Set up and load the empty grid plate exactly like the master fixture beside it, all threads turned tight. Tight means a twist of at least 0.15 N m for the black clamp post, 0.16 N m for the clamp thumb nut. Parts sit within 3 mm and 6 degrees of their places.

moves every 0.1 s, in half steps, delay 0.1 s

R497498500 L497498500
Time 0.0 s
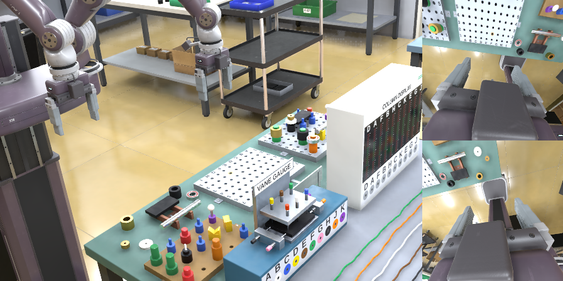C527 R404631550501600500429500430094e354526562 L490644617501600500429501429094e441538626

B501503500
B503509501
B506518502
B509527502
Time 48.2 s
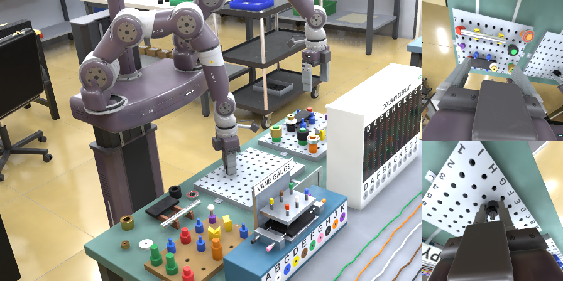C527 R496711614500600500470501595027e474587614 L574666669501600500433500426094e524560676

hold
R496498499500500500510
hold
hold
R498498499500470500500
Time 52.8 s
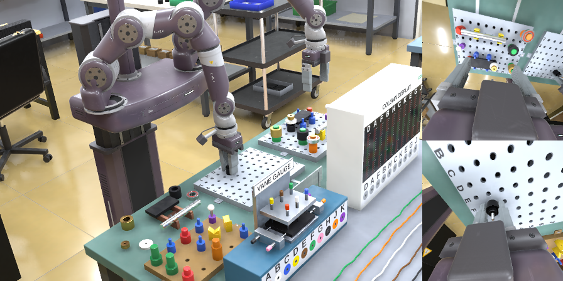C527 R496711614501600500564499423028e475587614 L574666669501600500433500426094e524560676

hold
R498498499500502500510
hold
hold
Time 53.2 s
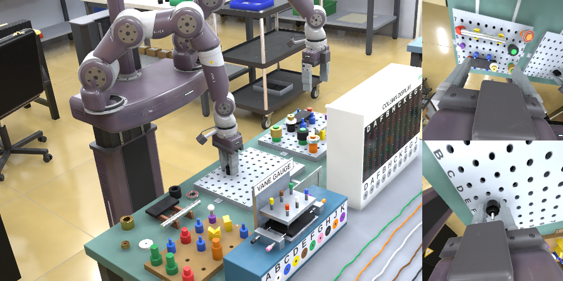C527 R496711614500600500563500422038e475586614 L574666669501600500433500426094e524560676

hold
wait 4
R496500499
hold
hold
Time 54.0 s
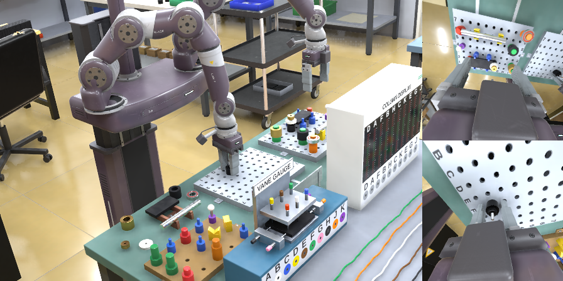C527 R495711614500600500563500422038e475587614 L574666669501600500433500426094e524560676

R497498500
hold
R497494500
R497482500
R497466498
R494448488501504498500
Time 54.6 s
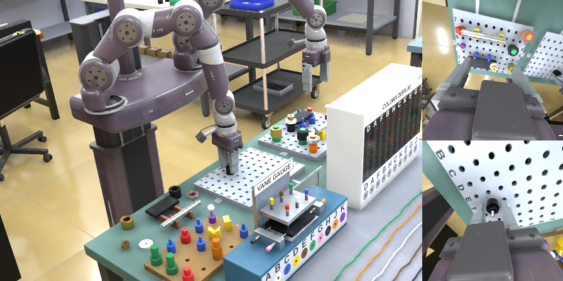C527 R495707614501600500563499422038e473583614 L574666669501600500433500426094e524560676

R489436475500510500500
R481446447500528500500
R472462419500546500497
R469480406500554500500
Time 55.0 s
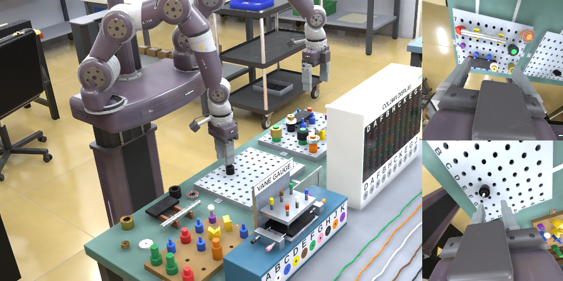C527 R492696603501600500546500411035e467573605 L574666669501600500433500426094e524560676

R468490401499556502500
R465496401499556502500
R467498402497556500500
R468500401497556500500
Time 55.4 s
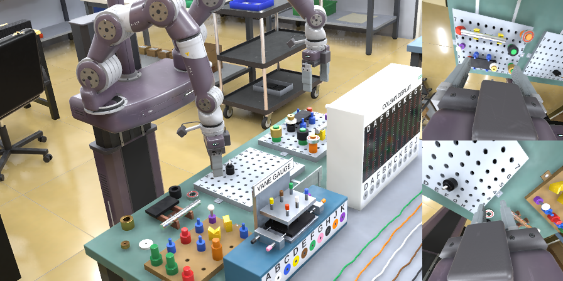C527 R485695581501600500505500400035e461572590 L574666669501600500433500426094e524560676

R466500400497556500500
R465500398497558500500
R466500400499556502500
R468502401499554502500
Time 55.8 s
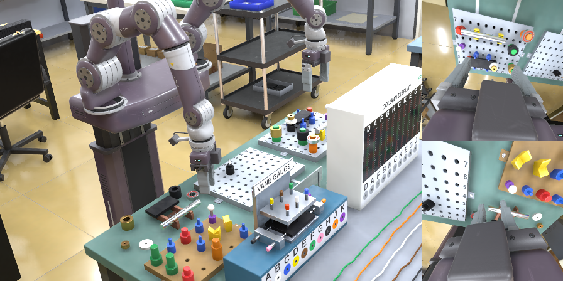C527 R478695559501600500463500407035e455573576 L574666669501600500433500426094e524560676

R468506403497554500500
R473522421497546500500
R480538446497534500500
R488540472498518499500
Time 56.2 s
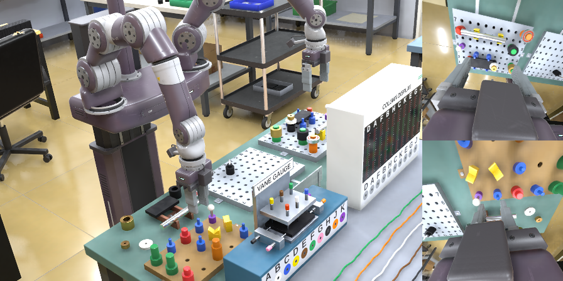C527 R473699542500600499434500424035e451579565 L574665669501600500433500426094e524560676

R494534491
R498518499
R497504500
R497500500
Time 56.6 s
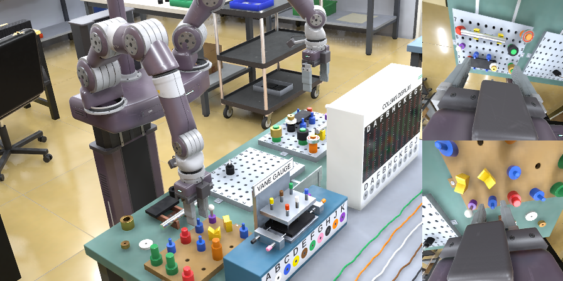C527 R472704541501600499433500426035e452583563 L574666669501600500433500426094e524560676

hold
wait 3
R500498500
hold
R499498502
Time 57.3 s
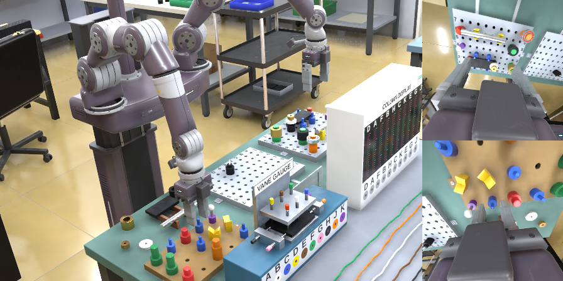C527 R472704541501600499433500426035e452583563 L574666669501600500433500426094e524560676

hold
hold
R498516499
R498532499
R498532499
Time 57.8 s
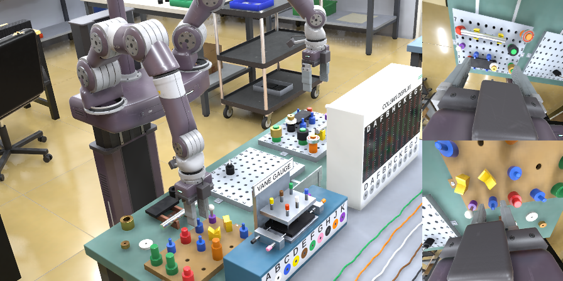C527 R472707541501600499433500426035e453586562 L574666669501600500433500426094e524560676

R500526500
R499514502
hold
hold
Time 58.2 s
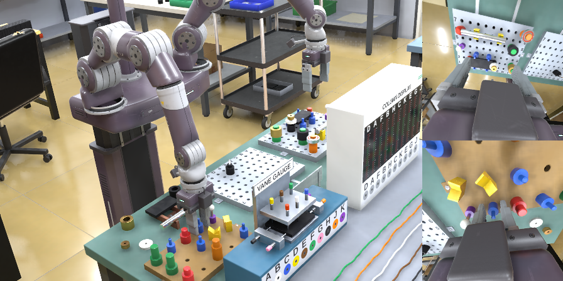C527 R473712541501600499433500426035e454590561 L574666669501600500433500426094e524560676

R497498500500500500465
hold
hold
hold
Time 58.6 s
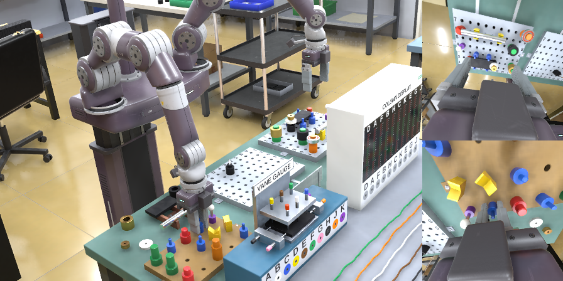C527 R473712541500600499433500426021e454590561 L574666669501600500433500426094e524560676

hold
hold
R497484500
R497466500
R499444502
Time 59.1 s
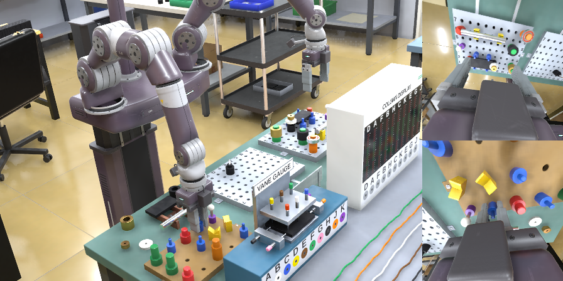C527 R473708541501600499433500426021e453587562 L574666669501600500433500426094e524560676

R501430508
R510430537
R521438567
R528456589
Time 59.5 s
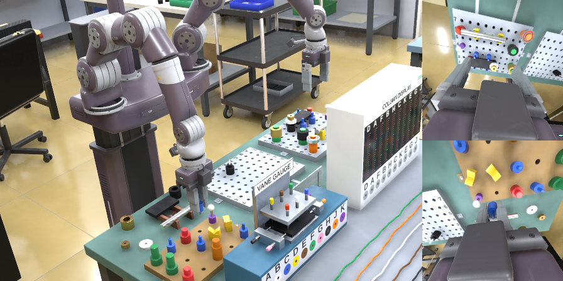C527 R475694548501600498433499426021e452574571 L574665669501600500433500426094e524560676

R532474599
R533488602
R532494604
R532498604
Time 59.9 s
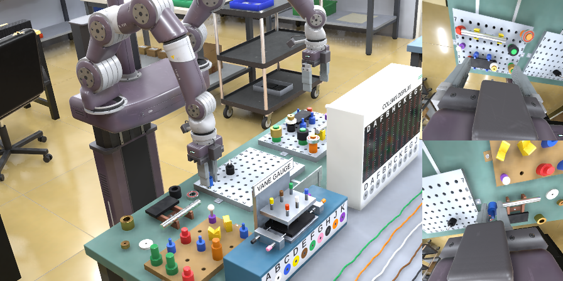C527 R483690571500600498433499426021e457569586 L574666669501600500433500426094e524560676

R532498604
R532500604
R533500602
R533502602
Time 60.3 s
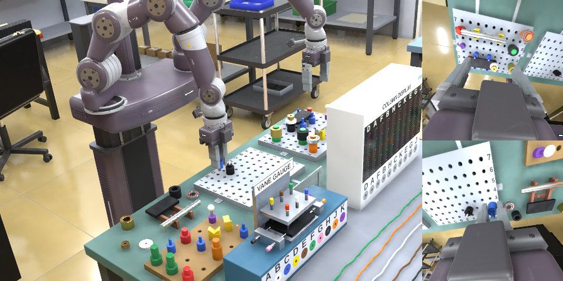C527 R491690593500600498433499426021e462569601 L574666669501600500433500426094e524560676

R532504604
R532508604
R533514602
R532522599
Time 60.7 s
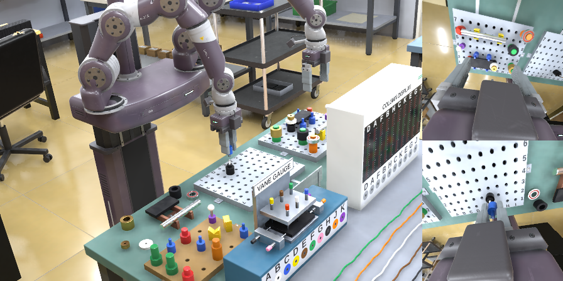C527 R498692616500600499433499426021e467572616 L574666669501600500433500426094e524560676

R530532595
R523546578
R516556556
R508552533
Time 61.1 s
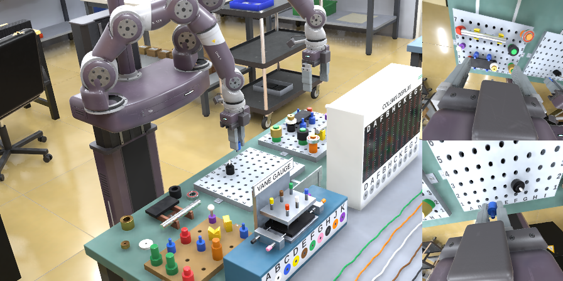C527 R504702633500600499433500426021e472582627 L574666669501600500433500426094e524560676

R502538514
R500520503
hold
hold
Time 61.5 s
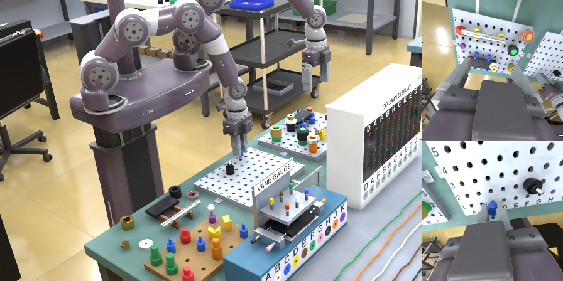C527 R505707635501600500433500426021e474587628 L574666669501600500433500426094e524560676

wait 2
R496500499
R496504499
R496506499
R497508500
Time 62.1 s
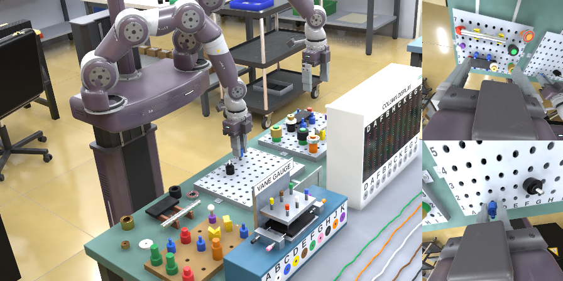C527 R505708635501600500433500426021e474588628 L574666669501600500433500426094e524560676

R497508500
R497508500
R497508500
R497510500
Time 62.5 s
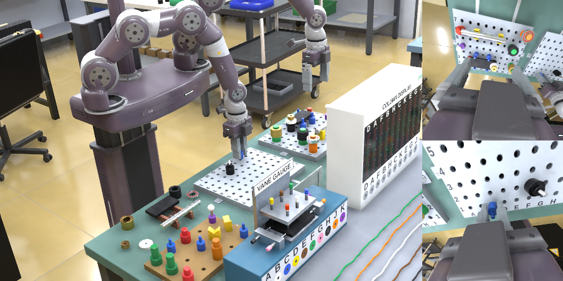C527 R505710635501600500433500426021e475589629 L574666669501600500433500426094e524560676

R497510500
R497510500
R497510500
R496506499
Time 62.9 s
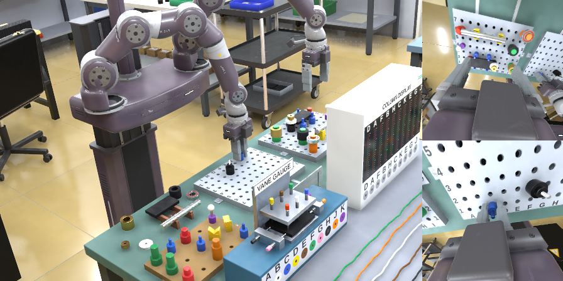C527 R505711635501600500433501426021e475590629 L574665669501600500433500426094e524560676

R496502499499500502511
R496500499
R497500500
hold
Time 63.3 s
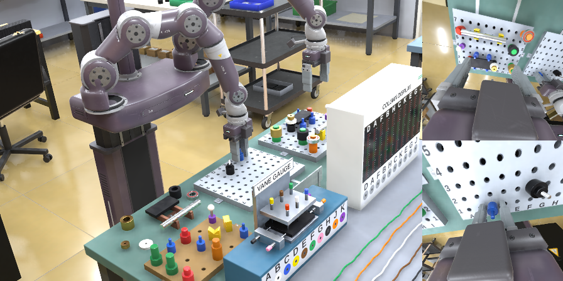C527 R505712635500600499433500426032e475591629 L574666669501600500433500426094e524560676

hold
hold
hold
R498482499
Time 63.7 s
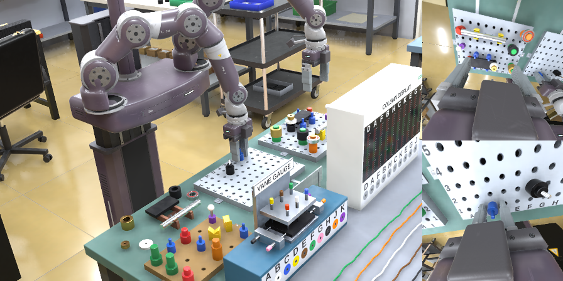C527 R505711635500600499433500426032e475591629 L574666669501600500433500426094e524560676

R497462498
R497444490
R497436476
R496452443
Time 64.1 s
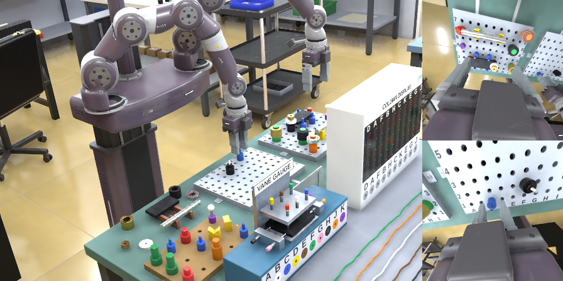C527 R505700632501600500433500426032e472581626 L574666669501600500433500426094e524560676

R496476413500500500504
R496490399
R495498398
R495500398
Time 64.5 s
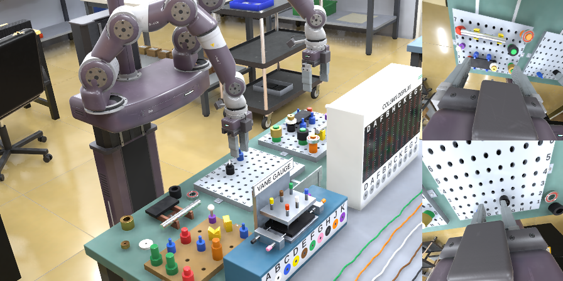C527 R504697611501600500433501426036e471578612 L574666669501600500433500426094e524560676

R495498398
R495498398
R496500396
R497500394
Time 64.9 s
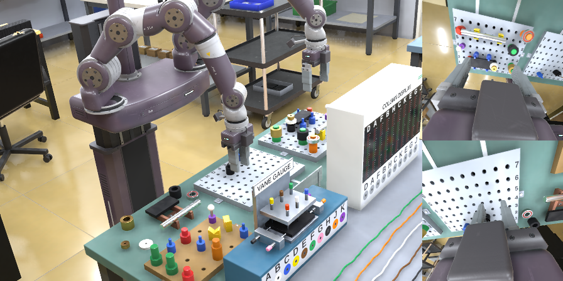C527 R504697589501600500433500426036e470579597 L574666669501600500433500426094e524560676

R496500396
R496500396
R496500396500500500500
R496500396
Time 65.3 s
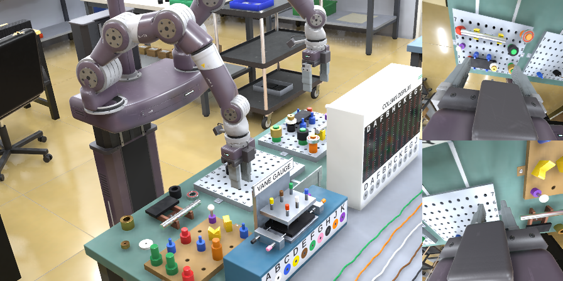C527 R503697566500600500433501426036e467582583 L574666669501600500433500426094e524560676

R496500396498500499500
R496502396
R496504399
R498514407
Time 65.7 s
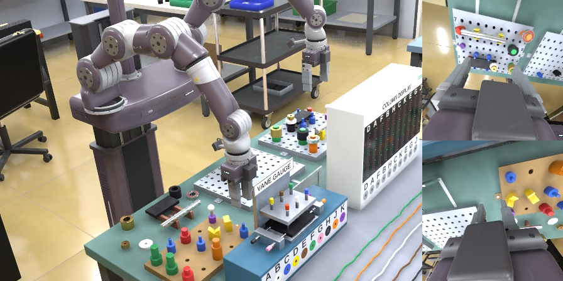C527 R503698543501600500433501426036e464589570 L574666669501600500433500426094e524560676

R498524424
R497528453
R497528480
R498516496
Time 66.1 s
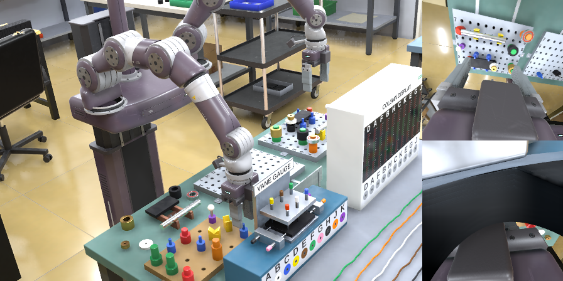C527 R502704532500600500433500426036e464597564 L574666669501600500433500426094e524560676

hold
hold
R497500500
hold
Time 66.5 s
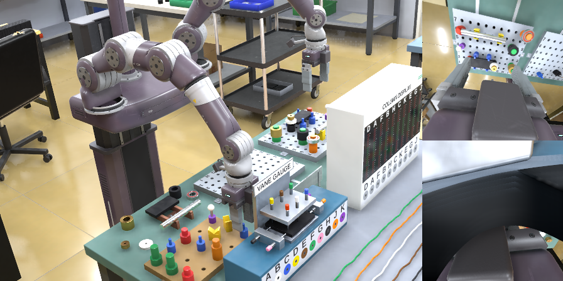C527 R502704532500600500433500426036e464598564 L574666669501600500433500426094e524560676

hold
R499516502
R499532502
R498534499
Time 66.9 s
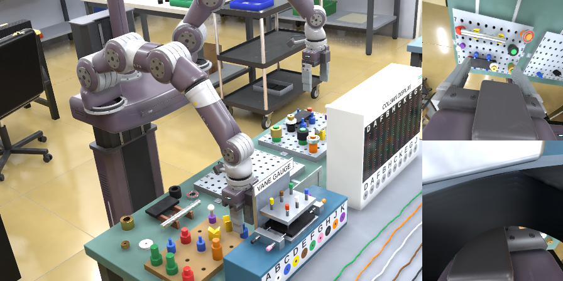C527 R502708532500600500433500426036e465601564 L574666669501600500433500426094e524560676

R498524499
R497514500
hold
hold
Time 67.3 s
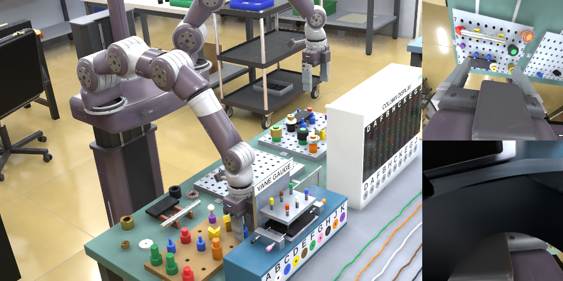C527 R503712531500600500433500426036e465604563 L574666669501600500433500426094e524560676

R497498500500500500464
R497498500
hold
hold
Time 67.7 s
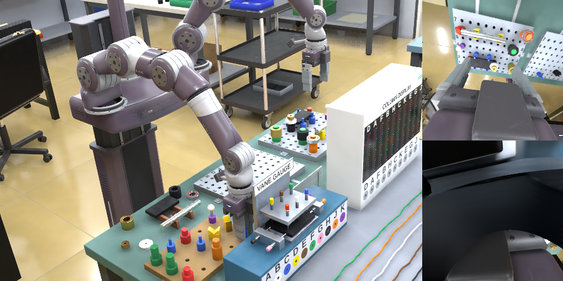C527 R503712531500600500433500426021e465604563 L574666669501600500433500426094e524560676

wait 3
R499482502
R500468507
R501466533
R505476565
